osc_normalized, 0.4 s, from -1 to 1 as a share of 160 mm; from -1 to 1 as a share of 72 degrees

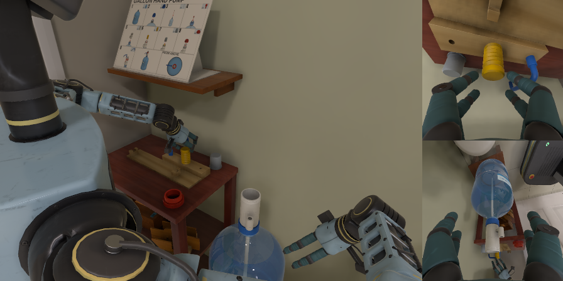R 545 -129 894, -2 54 -84, -100 -3 0, 112, tips 19 -66 131, 19 66 131, -19 66 131, -19 -66 131. L 499 464 934, 51 33 -79, -55 84 0, 45, tips 19 31 131, 19 -31 131, -19 -31 131, -19 31 131. Base. Camera 79 -408 1453, 47 75 -46, 85 -53 -1

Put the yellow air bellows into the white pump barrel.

[0.000, 0.000, 0.000, 0.000, 0.000, 0.000, -1.00, 0.000, 0.000, 0.000, 0.000, 0.000, 0.000, 0.000, 0.000, 0.000, 0.000, 0.000, 0.000, 0.002, 0.003, -0.005, 0.000, 0.000, 0.000, 0.43, 0.000, -0.032, 0.000, 0.000, 0.032, 0.001, 0.000, 0.032, 0.001, 0.000, -0.037, 0.001, 0.000, 0.000, 0.000]
